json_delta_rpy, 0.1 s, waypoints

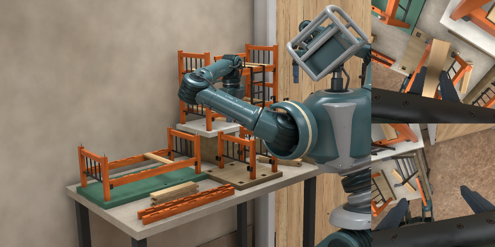R 389 -288 1104, -1 0 -100, 0 -100 0, 110. L 406 114 998, 0 0 -100, 27 -96 0, 29. Base. Camera -917 1322 1406, 78 -58 -23, -61 -79 -4

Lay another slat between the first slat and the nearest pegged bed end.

{"right": {"position": {"x": 0.1, "y": -0.2, "z": 0.0}, "rotation": {"roll": -0.2, "pitch": -0.4, "yaw": 0.0}}, "left": {"position": {"x": 33.0, "y": 71.4, "z": 4.5}, "rotation": {"roll": 0.4, "pitch": -0.3, "yaw": -0.8}, "grip": 0.16}, "base": {"forward": 0.1, "left": -0.6, "turn_left": 0.0}}
